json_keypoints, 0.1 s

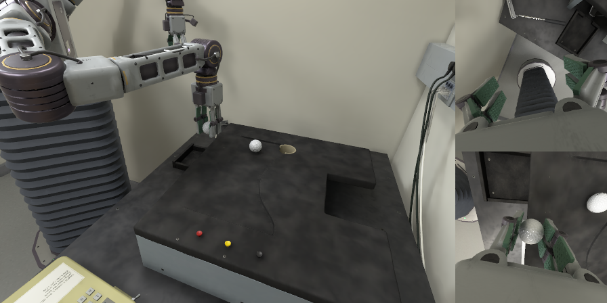R 498 -458 975, 2 -3 -100, 54 -84 4, 39. L 503 -71 1133, 0 0 -100, 0 -100 0, 112. Camera 256 -1142 1328, 35 78 -52, 92 -40 3
{"right": {"points": [495.1, -454.4, 1095.0, 482.2, -432.9, 974.0, 514.1, -482.5, 976.2]}, "left": {"points": [503.6, -71.5, 1253.2, 503.5, -137.2, 1133.1, 503.3, -5.2, 1133.3]}}

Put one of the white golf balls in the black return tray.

{"right": {"points": [495.7, -450.3, 1095.1, 485.1, -432.8, 974.3, 512.3, -474.6, 976.1]}, "left": {"points": [503.6, -71.3, 1253.6, 503.6, -137.2, 1133.5, 503.5, -5.2, 1133.7]}}
